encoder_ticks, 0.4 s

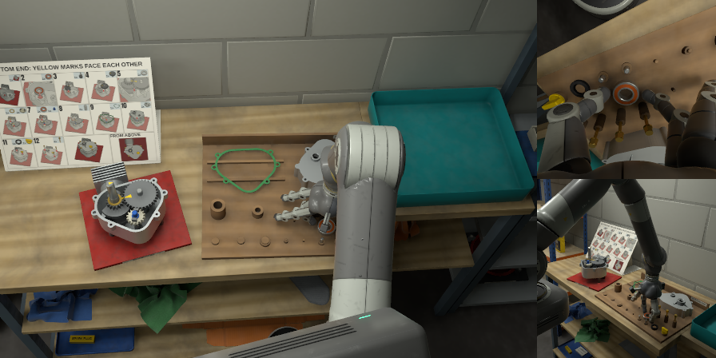R joints 13 44 -2 109 -6 32 -82, 553 -131 36, 0 0 -100, 53 85 -1, 54, tips 0 -40 176, 30 123 159, 0 37 178, -30 125 157. Torso joints 865. Base. Camera -160 240 1441, 52 -15 -84, -21 -98 4
2199,2546,2028,3288,1979,2411,1112,54,0,-40,176,30,123,159,0,37,178,-30,125,157,865,0,0,2048

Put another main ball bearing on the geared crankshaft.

2199,2547,2028,3288,1980,2408,1113,42,0,-35,176,30,125,157,0,32,178,-30,125,157,865,0,0,2048
